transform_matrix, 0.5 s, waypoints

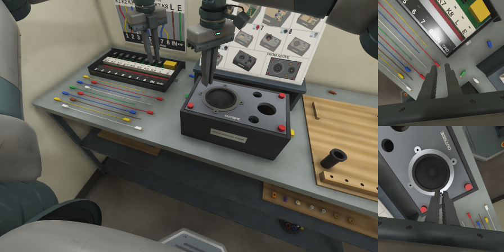R 591 134 994, -1 -1 -100, -80 60 0, 7. L 684 382 979, 0 0 -100, 84 -54 0, 20. Base. Camera 128 29 1322, 60 22 -77, 34 -94 0
right matrix: -0.596 -0.803 -0.012 0.591 -0.803 0.596 -0.010 0.134 0.015 0.003 -1.000 0.994; gripper: 0.007
left matrix: 0.543 0.840 -0.002 0.684 0.840 -0.543 -0.005 0.382 -0.005 0.001 -1.000 0.979; gripper: 0.020
base: 0.000 0.000 0.000

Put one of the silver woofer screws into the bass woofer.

right matrix: -0.524 -0.852 -0.001 0.595 -0.852 0.524 -0.002 0.154 0.002 0.000 -1.000 0.971; gripper: 0.000
left matrix: 0.543 0.840 -0.002 0.684 0.840 -0.543 -0.005 0.381 -0.005 0.000 -1.000 0.979
